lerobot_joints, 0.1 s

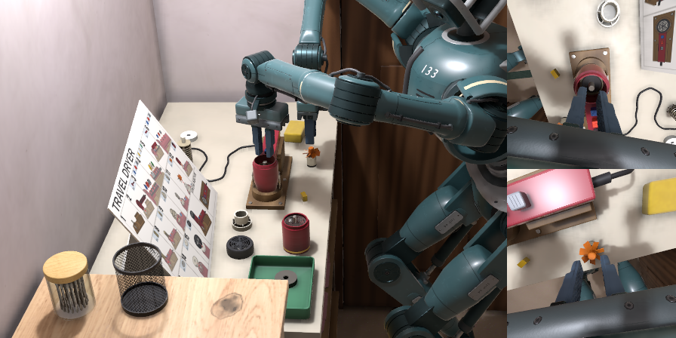R joints 129 23 -124 116 -62 62 90, 369 -79 87, 0 -1 -100, -25 -97 1, 27. L joints 115 16 -109 83 -65 81 120, 490 44 132, 0 -1 -100, 86 -51 1, 17. Torso joints 277. Base. Camera 562 1622 1077, -2 -85 -53, -100 7 -7
{"right_j1.pos": 129.3, "right_j2.pos": 22.6, "right_j3.pos": -124.5, "right_j4.pos": 116.3, "right_j5.pos": -61.8, "right_j6.pos": 62.1, "right_j7.pos": 89.7, "right_grip.pos": 25, "left_j1.pos": 114.6, "left_j2.pos": 16.3, "left_j3.pos": -109.2, "left_j4.pos": 82.9, "left_j5.pos": -64.9, "left_j6.pos": 81.5, "left_j7.pos": 120.2, "left_grip.pos": 15, "t1.pos": 277.3, "forward.pos": 0.0, "left.pos": 0.0, "turn_left.pos": 0.0}

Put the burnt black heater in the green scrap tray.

{"right_j1.pos": 129.2, "right_j2.pos": 22.6, "right_j3.pos": -124.5, "right_j4.pos": 116.3, "right_j5.pos": -61.8, "right_j6.pos": 62.1, "right_j7.pos": 89.7, "right_grip.pos": 25, "left_j1.pos": 113.9, "left_j2.pos": 16.4, "left_j3.pos": -109.5, "left_j4.pos": 83.2, "left_j5.pos": -65.4, "left_j6.pos": 80.6, "left_j7.pos": 120.3, "left_grip.pos": 15, "t1.pos": 277.3, "forward.pos": 0.0, "left.pos": -0.1, "turn_left.pos": 0.0}
